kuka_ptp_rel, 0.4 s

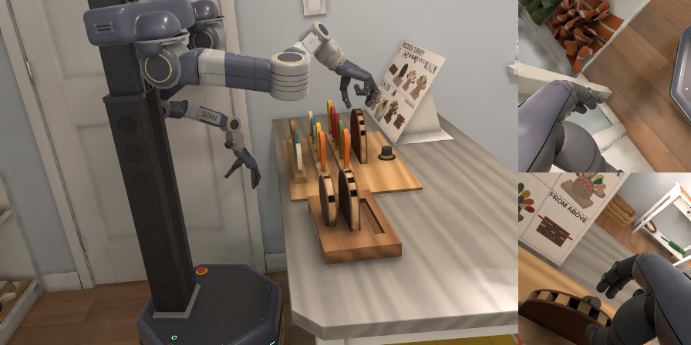R joints 4 82 -81 82 45 -83 69, 545 72 934, 3 0 -100, 99 13 3, 41, tips 15 19 124, 23 75 126, 6 75 126, -10 40 66, -21 39 59. L joints -5 -44 36 94 38 -50 -44, 92 360 562, -42 0 -91, -91 0 42, 96, tips 15 12 123, 21 -106 124, 4 -106 125, -13 -107 122, -28 -104 102. Torso joints 520. Base. Camera 469 -1275 1310, -17 90 -40, 99 13 -11

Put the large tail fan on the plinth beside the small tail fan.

R: PTP_REL {A1 0.30, A2 -0.13, A3 -0.07, A4 0.36, A5 -0.08, A6 0.00, A7 0.06}
R: GRIP(40.7)
